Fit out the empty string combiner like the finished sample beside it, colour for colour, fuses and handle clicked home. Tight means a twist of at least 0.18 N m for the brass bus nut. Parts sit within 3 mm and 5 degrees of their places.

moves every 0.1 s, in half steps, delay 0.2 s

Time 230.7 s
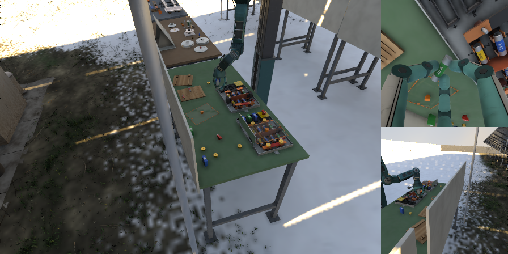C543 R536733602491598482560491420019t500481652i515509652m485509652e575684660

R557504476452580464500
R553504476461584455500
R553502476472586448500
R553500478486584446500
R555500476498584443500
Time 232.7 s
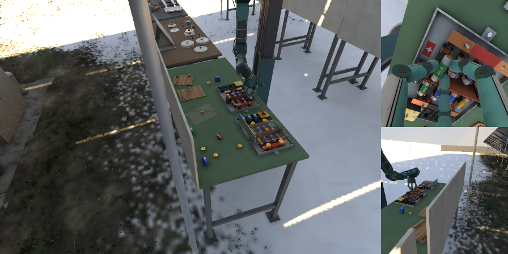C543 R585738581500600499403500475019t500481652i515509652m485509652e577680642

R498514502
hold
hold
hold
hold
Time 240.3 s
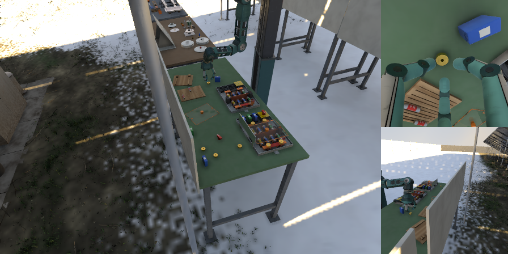C543 R517742653507599488547486413034t500475653i522513652m478513653e580686673

R498536504
R498542502
R498534500500500502500
R500520500
hold
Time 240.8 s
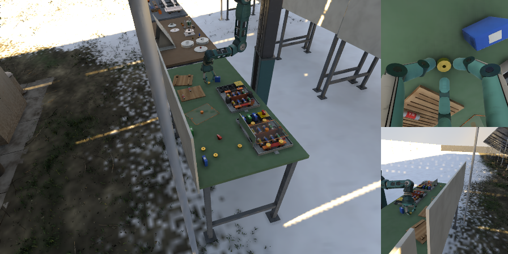C543 R516748653507599488546486412034t500475653i522513652m478513653e580686673

hold
Rt500502500i498499500m503499500
Rt500504500i496498500m504497500
Rt500504500
Rt500504500i496498500m505497500
Rt500500501i499499500m502499499
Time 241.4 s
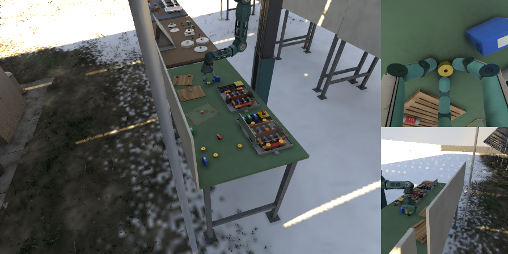C543 R516750653506599488547487412031t500476652i521512652m479512653e580686674

Rt500503499i495497498m506497498
Rt500508496i489494494m511494494
Rt500512494i484491491m516491491
R498496500500498500500i486492492
R498474502500494500500m514492492
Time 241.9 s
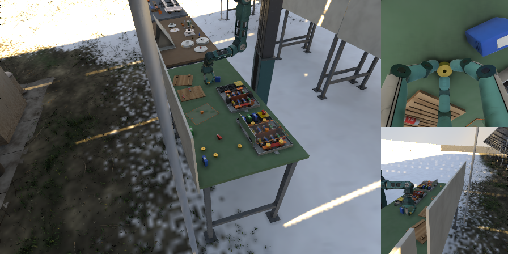C543 R516750653506599488547487413021t500481652i517510652m484509652e580686674

R491448507500486500500
R473430525500468500500
R452426547500448500500i487492493
R432442569500434500500
R421462580500426500500
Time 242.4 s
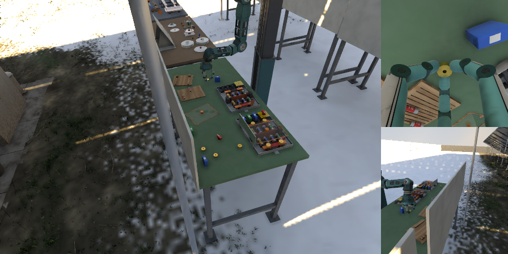C543 R514742655508599489557487419019t500482651i516509651m485509651e580686674

R418476585502428500500
R422482582502438500500
R438486565502456500500
R456490547502472502500
R479496526502486502500
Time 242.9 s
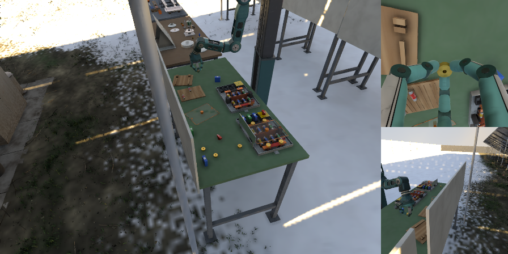C543 R495731675513599495592486464019t500482651i516509651m485509651e569685674

R493498509
hold
R500500498500500500500
hold
R500500500 B500500501
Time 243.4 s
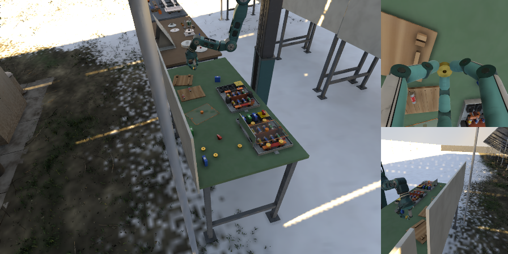C543 R489730682513599497596487476019t500482651i516509651m485509651e563684675

B496500506
B489500516
B480499528
R506496497 B472499540
B464498550
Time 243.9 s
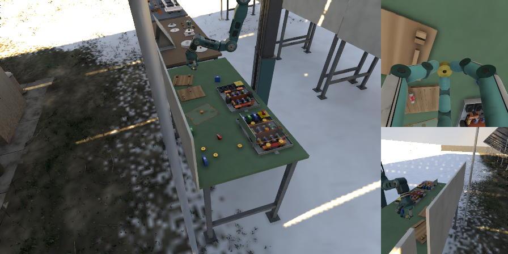C543 R490731680513599497597486478019t500482651i516509651m485509651e565684674

B458498559
B453497567
R500500500 B449497573
R500500500 B445496578
B443496581
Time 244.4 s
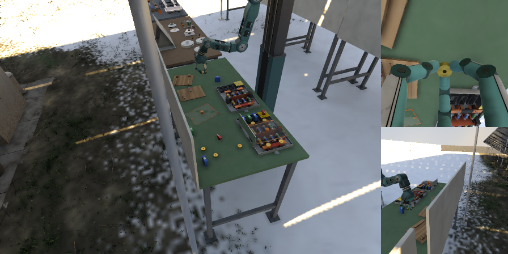C543 R511730660513599500599487497019t500482651i516509651m485509651e584684669

B442496582
B443496581
B444496579
Ri487491493m513491493 B448496575
Ri487491493m513491493 B452496568
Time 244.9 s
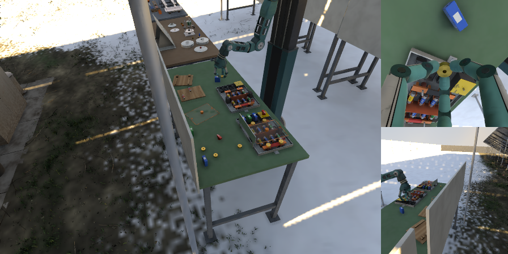C543 R548730639513599504596487525019t500482651i516509651m485509651e616684669

Ri487491493m513491492 B457497561
Ri488491493m513491492 B463498550
Ri488491493m513491492 B470498541
R496502500i488491493m513491493 B478499531
R496502500i488491493m513491493 B486499519
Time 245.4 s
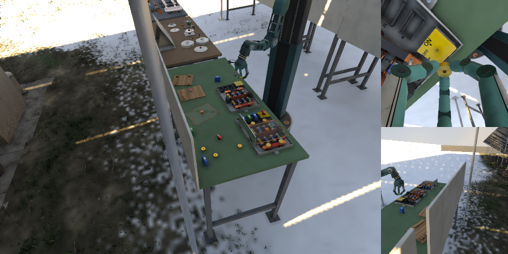C543 R579730631511599507588487546019t500482651i516509651m485509651e640684676

R494502499i488491493m513491493 B494499508
Ri488491494m513491493
Ri488491494m513491493
Ri488491494m513491493
Ri487491493m513491493
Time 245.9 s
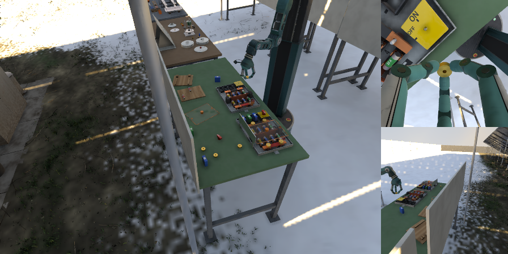C543 R591730630511599507584487553019t500482651i516509651m485509651e647684679

Ri487491493m513491493
R502498502i488491493m513491493
Ri488491493m513491493
Ri488491493m513491493
Ri488491493m513491493
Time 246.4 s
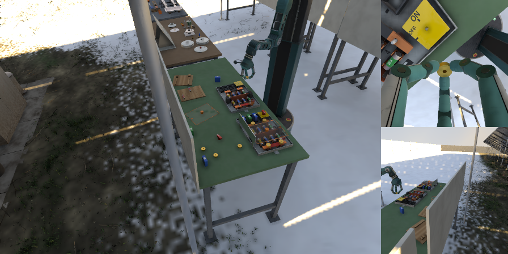C543 R591730630511599507584487553019t500482651i516509651m485509651e647684678

Ri488491493m513491493
R491502491i488491493m513491492 B500500500
R471504475i488491493m513491492
R449508456i488491493m513491492
R430514442i488491493m512491493
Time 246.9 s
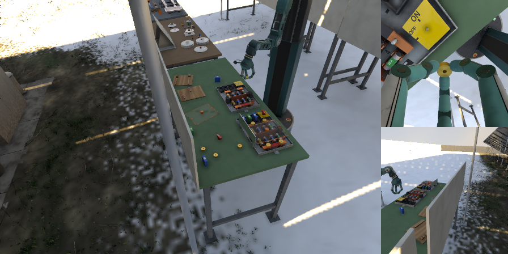C543 R590730629511599508584487553019t500482651i516509651m485509651e646684678

R428514440500502498500i488491493m512491493
R441510449i488490493m512491493
R463504468i488490493m512491493
R485500488i488490493m512491493
Rt500511495i488490493m512491493
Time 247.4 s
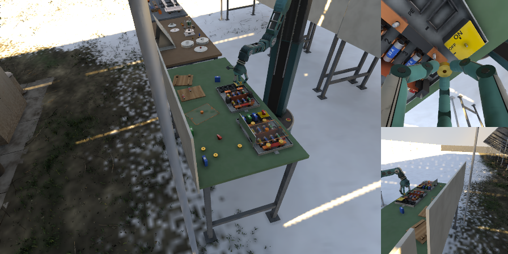C543 R575733616513599508584485552019t500482651i516509651m485509651e631677665

Ri488490493m512491493
Ri488490493m512491493
Ri488490493m512491493
Ri488490493m512490493
R500506500498500504500i488490493m512490493
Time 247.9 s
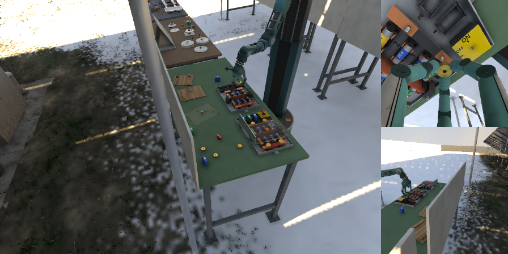C543 R573733615512599508584486552019t500482651i516509651m485509651e630676663

R502514500497500510500i488490493m512490493
R502518500497500510500i488490493m512490493
R502516500i488490493m512490493
R500514498i488490493m512490493
R500516498i488490493m512490493
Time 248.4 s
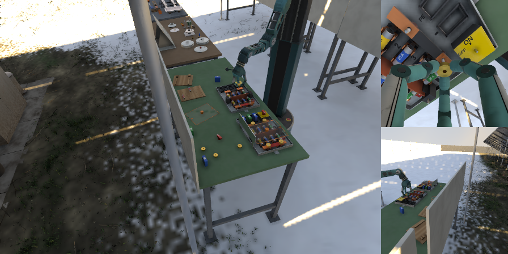C543 R573736614507600506585491553019t500482651i516509651m485509651e632677665

R500514500i488490493m512490493
Ri488490493m512490493
Ri488490493m512490493
Ri488490493m512490493
Ri488490493m512490493
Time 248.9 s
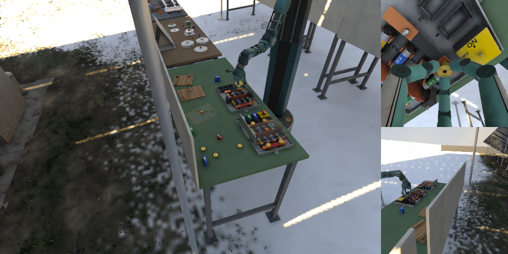C543 R573739614507600506585491553019t500482651i516509651m485509651e632677665

R500504500i488490493m512490493
R500512500i488490493m512490493
R500514500500524500500i488490493m512490493
R500508500500566500500i488490493m512490493
R500502500500600498500i488490493m512490493
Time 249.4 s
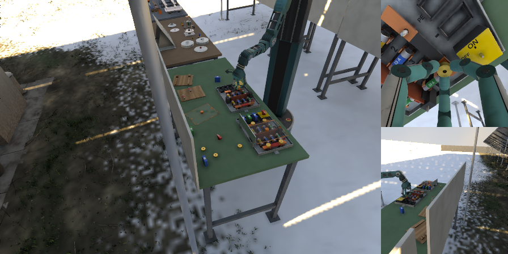C543 R573741614507600506585491551019t500482651i516509651m485509651e632677665

R500502500500616498500i488490493m512490493
R500502500500620498500i488490493m512490493
R500502500500620500500i488490493m512490493
R500502500500620500500i488490493m512490493
R500502500500620498500i488490493m512490493
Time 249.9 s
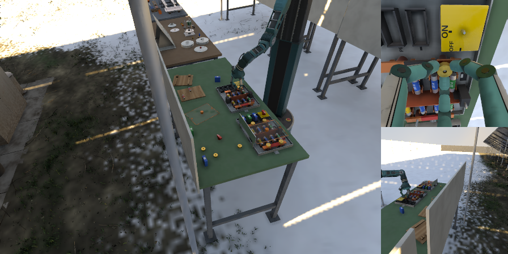C543 R573741614510599496593489464019t500482651i516509651m485509651e629673658

R500502500500620498500i488490493m512490493
R502502498500622498500i488490493m512490493
R502502498500620498500i488489493m512490493
R502502498498620498500i488490493m512490493
R502502498498620500500i488490493m512490493
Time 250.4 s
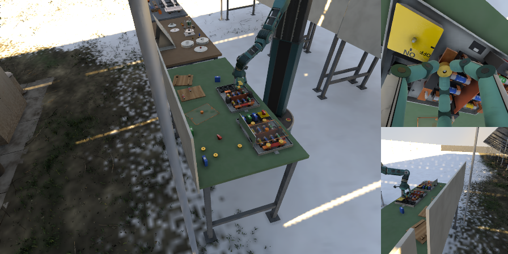C543 R573741615501599489513489401019t500482651i516509651m485509651e619663649

R502502496498620500500i488490493m512490493
R500502496498620498500i488490493m512490493
R500502496498622498500i488490493m512490493
R500502496498620500500i489490493m512490493
R500502496498620502500i489490493m512490493
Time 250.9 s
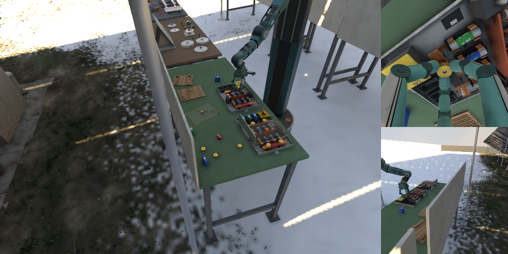C543 R573741615490599493420488441019t500482651i516509651m485509651e610655647

R500502496496620502500i489490493m512490493
R498502496496620500500i489490493m512490493
R498502496498620500500i489490493m512490492
R498502496498620500500i489490493m512489492
R498502496498620502500i489490493m512489492
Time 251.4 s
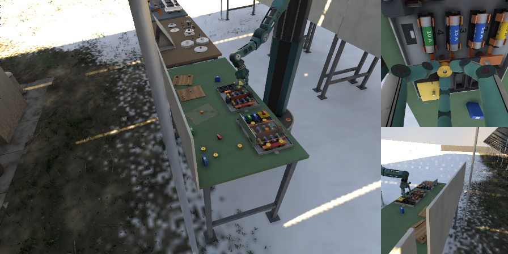C543 R573741615488599505410487541019t500482651i516509651m485509652e614664656

R496502496500622502500i489490493m512489492
R496502498500620502500i489490493m512489492
R496502498500620502500i489490493m512489492
R496502498500620502500i489490493m512489492
R496502500500620500500i489490493m512489492
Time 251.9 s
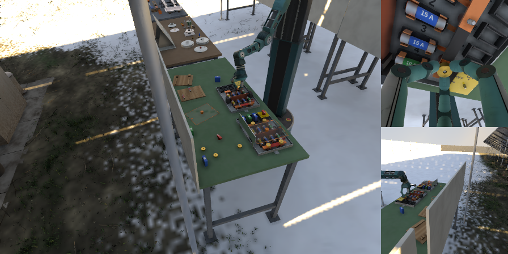C543 R573741614499599514493486599019t500482651i516509651m485509651e623672663

R496502500498598500500i488489493m512489492
R498502498500552502500i488490493m512489492
R498502498500516502500i488490493m513489492
Ri488489493m513489492
Ri488489493m512489493
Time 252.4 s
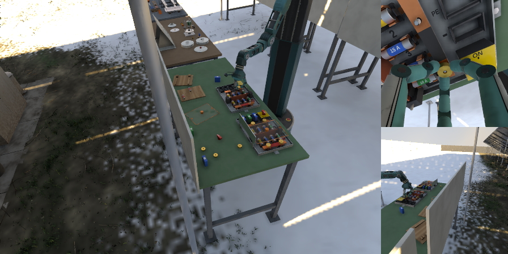C543 R573741614509599511563486576019t500482651i516509651m485509651e628675664

R500500498500492500500t500505498i493494497m507494497
R500494498500478500500t500501500i499499500m501499500
R500492498502452498500t500499500i501500500m499500500
R500494498502418498500t500499499i501501499m499501499
R502496500500394500500t500498499i501501499m499501499
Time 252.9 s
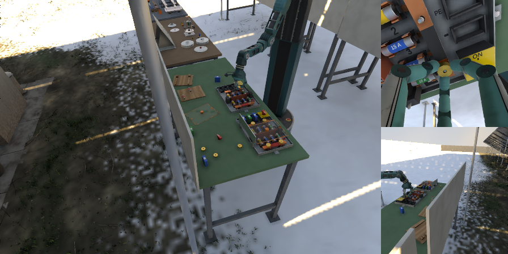C543 R573741614507599511556486582022t500481652i517510652m484509652e629676664

R504498500498386500500t500497500i502501499m499501499
R502498500500386500500t500497500i503502500m497502500
R500500500500386500500t500497501i503502501m496502501
R500502500500386498500t500496501i503502501m496502501
R500500500500386498500
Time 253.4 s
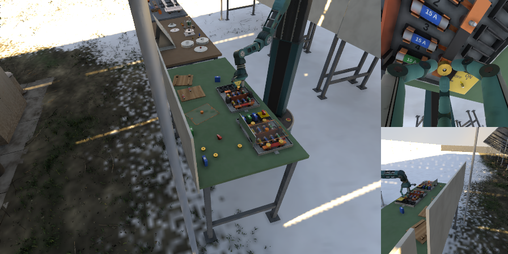C543 R573740614494599514467485593029t500478651i520512651m480511651e623673663

R500498500500386500500
R502500500500386500500
R502500502500386500500t500499500
R500500502500386500500
R500500502500384500500
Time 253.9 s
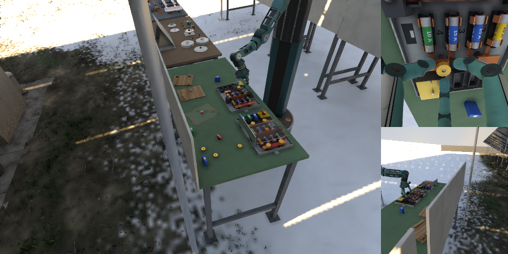C543 R573740614485599503403485520035t500474652i522513652m478513652e615665656

R500498500502384500500
R500498500502386500500t500500501
R500500500502386500500
R500500500500386500500
R498500500500386500500
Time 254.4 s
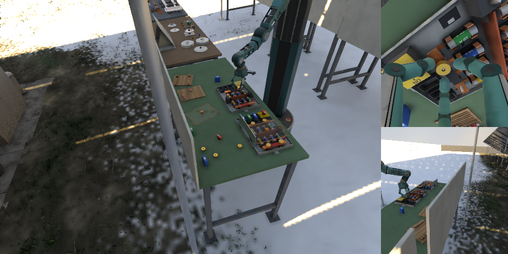C543 R573740615490599489433485427035t500473652i522513652m478513652e613660650

R498500500502386500500
R498500500502386500500
R500500500502384500500
R500500500500384502500
R500500500500386502500
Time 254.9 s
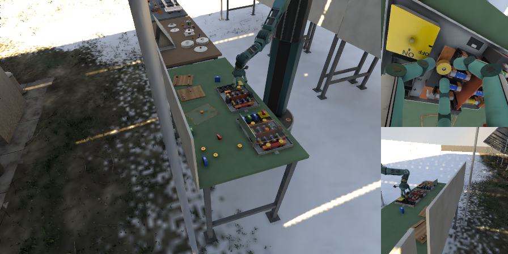C543 R572740614504599486528486405035t500474653i522513652m478513652e619664650

R502504500500386500500
R500506498500386500500
R500508498500386500500
R498506500500406502500
R498504502500450502500
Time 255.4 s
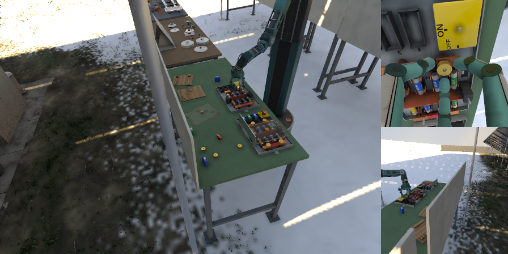C543 R572741614514599496596486475035t500474653i522513652m478513652e627672657

hold
R502502500500498500500t500499500
hold
hold
Rt500504500i497498500m504498500
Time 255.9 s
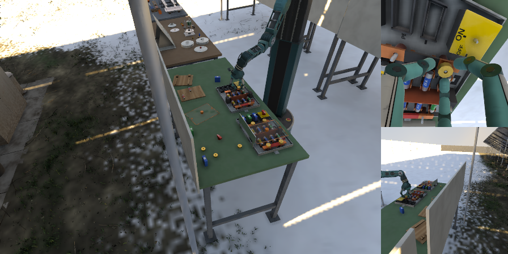C543 R572741614513599501599487507035t500474652i522513652m478513652e629674661

hold
Rt500505500i497498500m504498500
Rt500504500i496498500m504498500
Rt500504500
Rt500501500i499499500
Rt500504498i494497497m506497497
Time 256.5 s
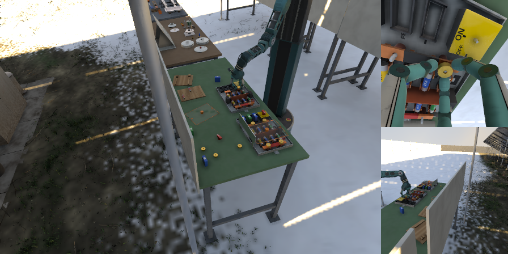C543 R572741614513599501599486507026t500479652i519511652m482510652e629674661

Rt500508496i489494494m511494494
hold
hold
R500498500500522500500
R502498502500566498500
R504496502500602498500m509495496
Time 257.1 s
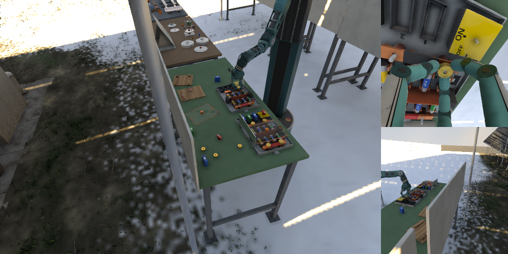C543 R572742614514599501599486507021t500482651i517510651m484509651e629674661

R504498502500616500500t500508496m509495495
R504498500500618500500t500510496i490494495m511494494
R504496500500618500500t500511495i488493494m512493493
R504496500502618498500t500512495i487492494m513492493
R504498500502618498500i488492494
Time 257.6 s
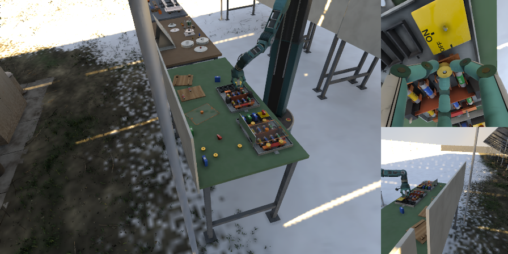C543 R573742615510599490572485432020t500481652i516509651m485509651e625670655

R504498498500618498500
R504496498500618500500
R504496498500618500500
R502498498500616498500
R502498498498618498500i489493494m514491492
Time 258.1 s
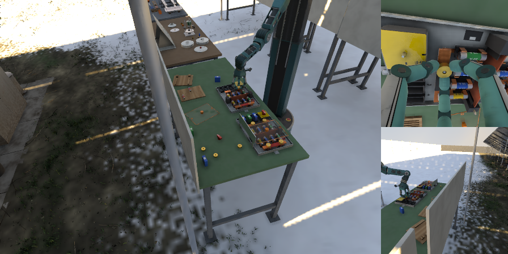C543 R573742615496599486476486404020t500481652i516509651m484509652e616661649

R502496496498618500500
R502498496500618500500
R500498496500616500500i489493494m514490492
R500496496498616500500i489493494m514490492
R500498496498618500500i489493494m514490492
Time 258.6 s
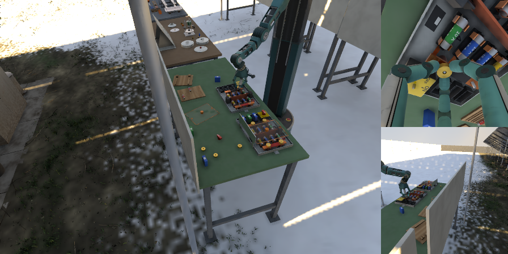C543 R573742615486599497405486473020t500482651i515509651m484509652e612660651

R500498498500618500500i489493494m514490492
R500498498500618500500i489493494m514490492
R500498498500618500500i489493494m514490492
R500498498500618500500i489493494m514490492
R500498500500616502500i489493494m514490492
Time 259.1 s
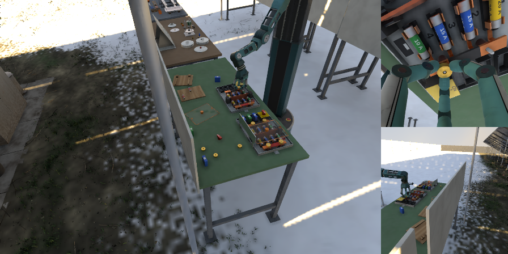C543 R573742614490599510429486569020t500482651i516509651m484509652e618668659

R500498500500616502500i488493493m514490491
R500498500500618502500m514490491
R500498500500618500500m513490492
R498496500500596500500i488492493m513490492
R500496500500552500500i488492493m513490492
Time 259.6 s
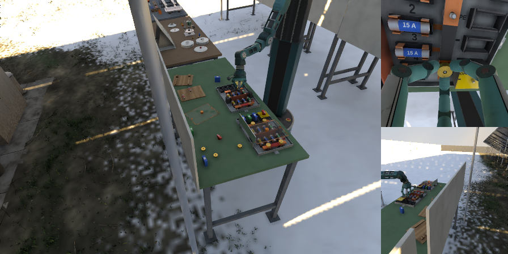C543 R573742614504599513525486596020t500482651i516509651m485509652e626675664

R500496500502518502500i487492493m513490492
Ri487492493m513490492
Rm513490492
Rm513490492
R500494500500492500500t500506497i493495496m507494496
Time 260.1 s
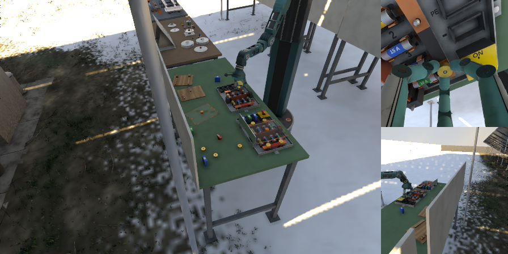C543 R573742614509599510564486575020t500482651i516509651m485509652e629676664

R502490498500478500500t500501500i499500500m501499500
R502486500500452500500t500499500i501500500m499500500
R502490500500416498500t500499500i501500500m499501500
R504498502502388498500t500498499i501501499m498501499
R502502500500378500500t500497500i502501500m497502500
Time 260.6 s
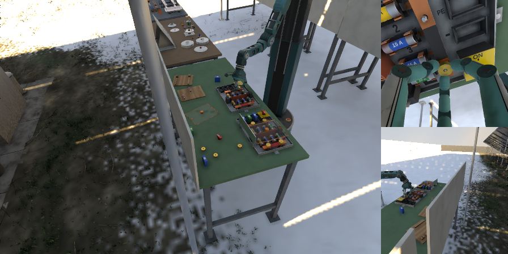C543 R573740614507599512550487585022t500481652i518510652m484509652e628676665

R500502500498376500500t500494500i504502500m495503500
R500502502498376500500t500495501i504502501m495503501
R502500502500376500500t500496501
R502500502500378500500
R502498500500378500500i501501500
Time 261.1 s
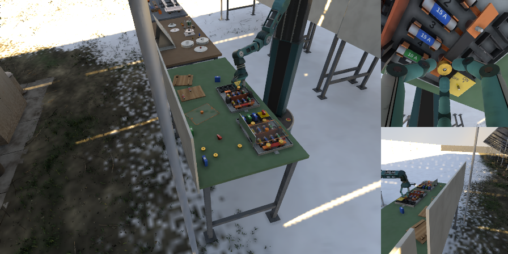C543 R573740614493599512451486586032t500475652i521512652m479512652e621671662

R500500500500378500500
R500500500500378500500
R500500502500378498500
R500498502500376498500
R500498500500376500500
